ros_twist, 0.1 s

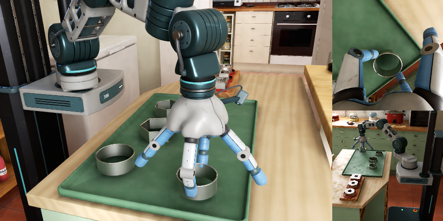R 574 -409 53, 0 0 -100, -1 -100 0, 72, tips 0 -45 157, 114 0 146, 0 46 158, -115 0 146. Base. Camera 673 -891 383, -29 88 -38, 95 30 -3

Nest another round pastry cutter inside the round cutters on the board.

twist: {linear: {x: -0.007, y: 0.030, z: 0.134}, angular: {x: 0.00, y: 0.00, z: 0.00}}
gripper: {position: 0.058}
thumb: {thumb_x: 0.000, thumb_y: 0.000, thumb_z: 0.000}
index: {index_x: -0.022, index_y: 0.000, index_z: 0.015}
middle: {middle_x: 0.000, middle_y: 0.000, middle_z: 0.000}
ring: {ring_x: 0.020, ring_y: 0.000, ring_z: 0.016}
cmd_vel: {linear: {x: 0.000, y: 0.000}, angular: {z: 0.00}}
